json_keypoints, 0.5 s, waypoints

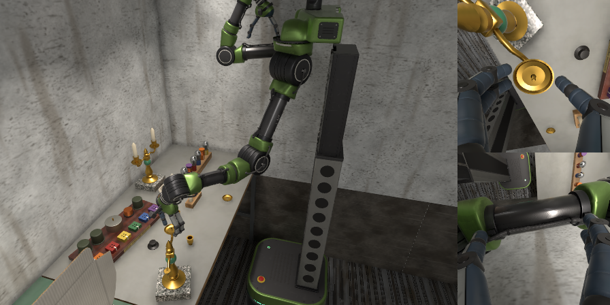R 269 -207 1615, 0 0 -100, 100 0 0, 126, tips 0 -75 146, 12 74 147, -12 74 147. L 449 597 1025, -1 -2 -100, 90 -43 0, 59, tips 0 39 145, 12 -38 147, -12 -38 147. Base. Camera -22 1383 1854, 25 -83 -49, -96 -28 -1
{"right": {"points": [269.5, -206.6, 1734.9, 196.2, -206.8, 1615.0, 342.3, -206.8, 1614.8], "thumb": [0.0, -74.8, 145.6], "index": [11.5, 73.6, 146.7], "middle": [-11.5, 73.6, 146.7]}, "left": {"points": [450.8, 598.7, 1144.9, 485.1, 579.4, 1024.8, 413.5, 613.7, 1025.1], "thumb": [0.0, 38.7, 145.4], "index": [11.5, -37.6, 146.7], "middle": [-11.5, -38.0, 146.8]}, "base": [0.0, 0.0, 0.000]}

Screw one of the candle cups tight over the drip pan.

{"right": {"points": [269.2, -207.5, 1734.9, 195.9, -207.4, 1615.0, 342.0, -207.4, 1614.7]}, "left": {"points": [426.0, 469.6, 1154.5, 486.3, 472.5, 1045.8, 427.6, 498.0, 1033.5], "thumb": [0.0, 31.3, 144.8], "index": [11.5, -31.3, 146.2], "middle": [-11.5, -30.8, 146.3]}, "base": [-0.1, -0.1, 0.001]}
